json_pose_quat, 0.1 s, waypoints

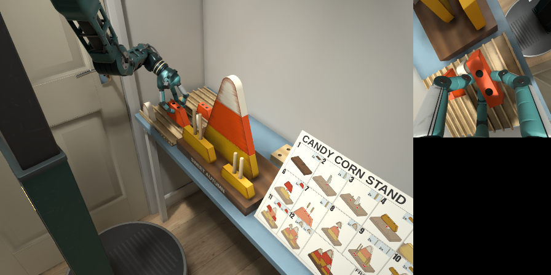R 425 94 103, 5 -35 -94, -40 85 -34, 27, tips 0 -20 150, 23 13 152, -17 10 150. Base. Camera -182 -746 780, 52 58 -63, 73 -68 -2
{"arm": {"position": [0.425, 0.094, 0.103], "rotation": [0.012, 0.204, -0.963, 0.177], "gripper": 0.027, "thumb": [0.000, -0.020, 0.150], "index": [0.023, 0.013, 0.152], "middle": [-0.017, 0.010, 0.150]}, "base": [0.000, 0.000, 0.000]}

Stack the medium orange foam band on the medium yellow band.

{"arm": {"rotation": [0.016, 0.205, -0.962, 0.178], "gripper": 0.012, "thumb": [0.000, -0.015, 0.148], "index": [0.004, 0.003, 0.143], "middle": [-0.006, 0.003, 0.145]}}
